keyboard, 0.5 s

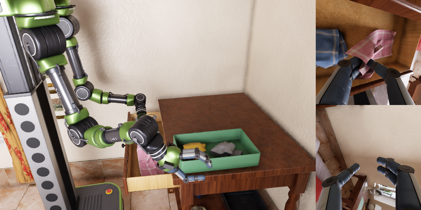R 120 530 599, 94 32 -13, 33 -94 7, 40, tips 0 -29 145, 12 28 147, -12 28 146. L -115 795 1195, 12 92 -37, 4 -38 -93, 0, tips 0 1 143, 12 -4 147, -12 -4 148. Base. Camera 1542, -2 43 90, 100 5 0

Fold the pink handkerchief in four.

L> r14 s8 e1 l2
